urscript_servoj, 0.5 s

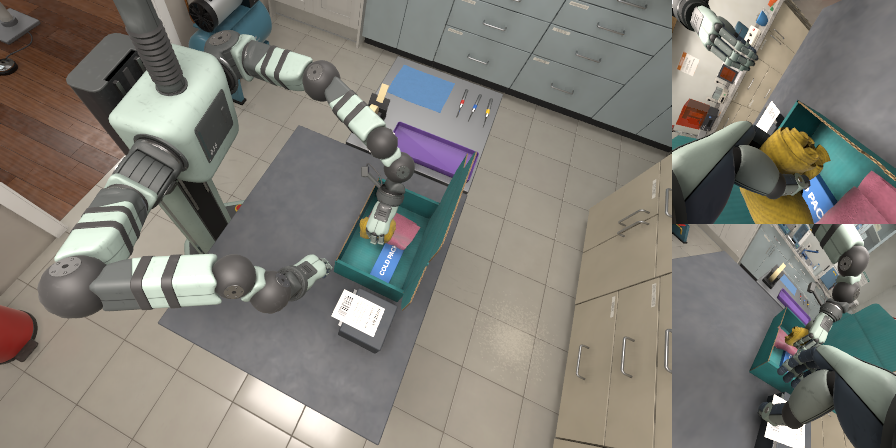R joints 147 60 38 103 44 -39 -101, 469 -276 188, 0 1 -100, 42 91 1, 40, tips 13 13 104, 17 66 105, 3 65 105, -10 66 102. L joints 104 -7 65 38 43 -50 -119, 589 -91 121, 12 -1 -99, 14 99 1, 17, tips 14 -16 106, 18 -47 107, 4 -46 106, -11 -44 103. Torso joints 713. Base. Camera 562 -491 929, -9 44 -89, 95 30 5
servoj([2.5738, 1.0457, 0.6546, 1.7966, 0.7704, -0.6865, -1.7636]) # right
rq_move(129) # right
set_thumb([0.013, 0.013, 0.104]) # right
set_index([0.017, 0.066, 0.105]) # right
set_middle([0.003, 0.065, 0.105]) # right
set_ring([-0.010, 0.066, 0.102]) # right
servoj([1.8110, -0.1267, 1.1324, 0.6716, 0.7423, -0.8664, -2.0710]) # left
rq_move(200) # left
set_thumb([0.014, -0.016, 0.106]) # left
set_index([0.018, -0.047, 0.107]) # left
set_middle([0.004, -0.046, 0.106]) # left
set_ring([-0.011, -0.044, 0.103]) # left
set_torso([0.713])
set_base([0.000, 0.000, 0.0000])

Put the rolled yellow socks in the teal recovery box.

servoj([2.5749, 1.0458, 0.6548, 1.7966, 0.7711, -0.6877, -1.7637]) # right
rq_move(128) # right
servoj([1.6435, -0.2010, 1.0976, 0.5752, 0.6604, -0.7892, -2.1010]) # left
rq_move(248) # left
set_thumb([0.013, -0.025, 0.105]) # left
set_index([0.017, -0.042, 0.105]) # left
set_middle([0.004, -0.044, 0.105]) # left
set_ring([-0.011, -0.042, 0.102]) # left
set_base([0.000, 0.000, 0.0002])
